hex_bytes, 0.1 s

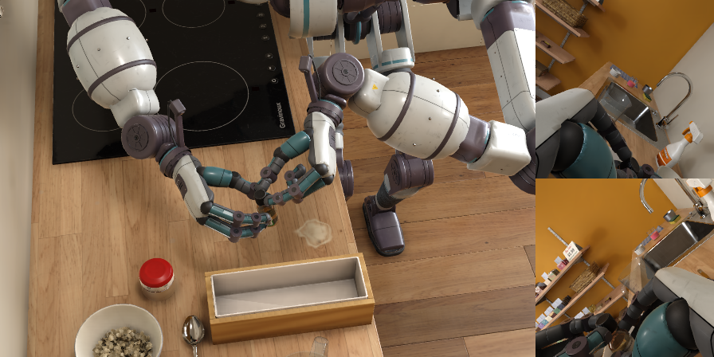R -32 1262 938, 97 22 -13, -14 0 -99, 23, tips 23 37 153, 29 82 155, 5 80 154. L -18 1222 942, -80 36 -48, -51 0 86, 2, tips 21 -43 152, 25 -76 155, 9 -56 79. Camera 1418, -1 78 62, 100 2 0

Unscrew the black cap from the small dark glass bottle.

8008007FF800800800EDF7FE7F180280080080080180C800800801801800800800F98800800800800800800800800800
